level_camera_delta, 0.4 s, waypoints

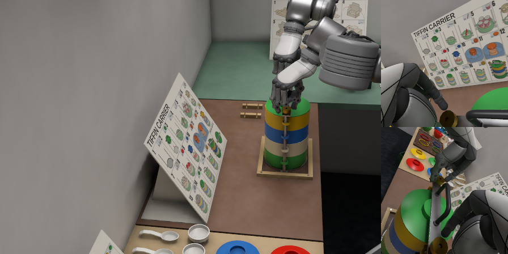R 261 706 1373, 0 100 0, -55 0 -83, 19, tips 15 26 134, 16 75 135, 7 47 80, -11 43 71. L 226 706 1211, 0 100 0, 93 0 36, 18, tips 15 -26 134, 16 -75 135, 7 -47 80, -11 -44 71. Base. Camera 950, -4 53 85, 100 7 0

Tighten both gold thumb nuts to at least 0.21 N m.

R500500500500500500494t500503500i500494500m500500500r500500500 L500501499500502500496t500499500i500506500m500500499r500500499 B500500500
